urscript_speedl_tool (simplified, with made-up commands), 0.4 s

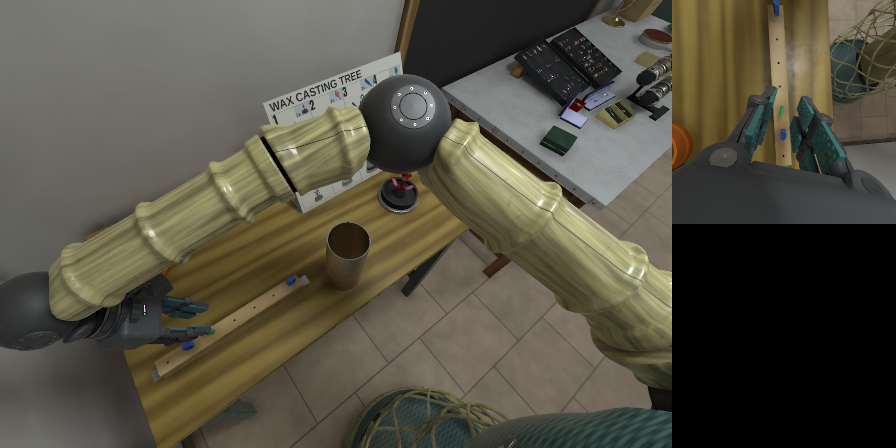R -230 574 139, 42 89 17, 31 3 -95, 30. Base. Camera 707, 5 85 53, 100 -6 0

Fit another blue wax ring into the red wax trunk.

speedl(in_tool([-0.084, 0.036, 0.017, 0.10, -0.06, -0.33]), a=5)
rq_move(188)
set_base([0.000, 0.000, 0.000])
